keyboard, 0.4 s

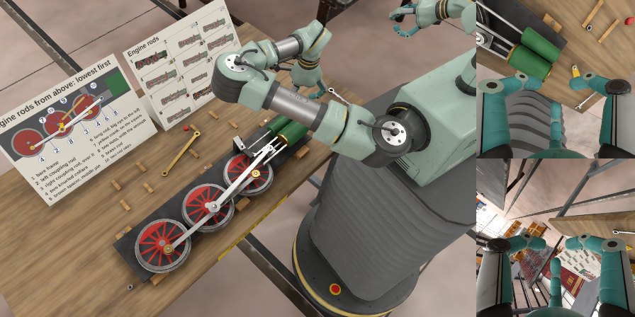R 544 859 1131, -69 58 44, -43 16 -89, 34, tips 0 -25 133, 22 13 133, -21 12 133. L 194 900 810, 0 100 4, -32 -4 95, 47, tips 0 31 132, 27 -16 133, -27 -16 132. Base. Camera 1071, 0 84 54, 100 0 0

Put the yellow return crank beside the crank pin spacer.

L> d40 f59 w41 k4 e5
